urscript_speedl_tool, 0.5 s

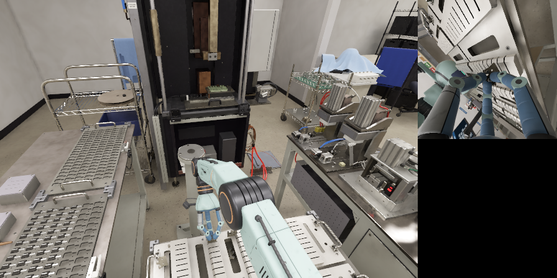R 10 691 424, 15 70 -70, 77 36 52, 8, tips 0 -11 146, 12 8 146, -9 5 146. Base. Camera 1550, 0 54 84, 100 0 0

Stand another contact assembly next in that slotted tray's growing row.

speedl(in_tool([-0.147, 0.050, 0.030, -0.03, 0.09, 0.07]), a=5)
rq_move(255)
set_thumb([0.000, 0.000, 0.000])
set_index([-0.005, 0.000, -0.004])
set_middle([0.000, 0.000, 0.000])
set_base([0.000, 0.000, 0.000])
